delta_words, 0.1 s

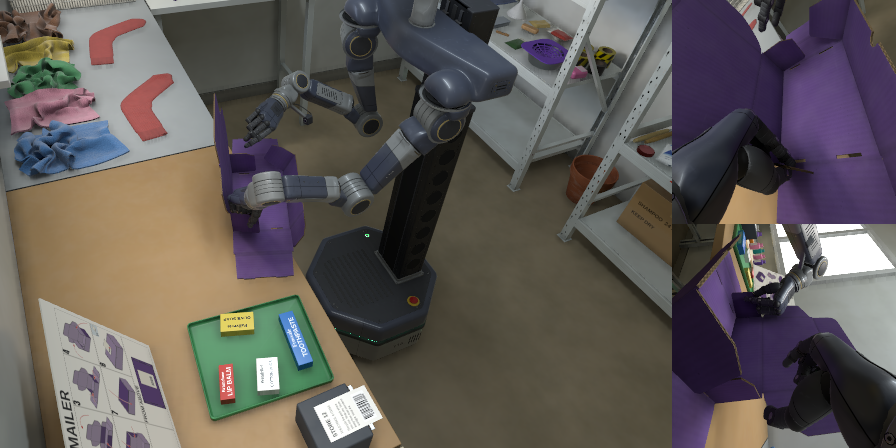R -158 970 1241, -72 58 -37, 14 -41 -90, 38, tips 15 10 124, 15 83 125, 6 43 74, -10 40 66, -22 39 59. L -125 1038 997, -3 100 -2, 53 0 -85, 0, tips 7 -34 124, 19 -40 121, 6 -45 63, -10 -43 56, -22 -42 51. Base. Camera 1087, 7 72 69, 100 -10 0

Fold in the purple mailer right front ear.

R right 8 up 6 near 8 tipnear 2 cw 11 tipright 9 open 1t500499500m500500500r499500499l500500500 L down 2 tipaway 0t511467486i504523485m500500500r500500500l501501501
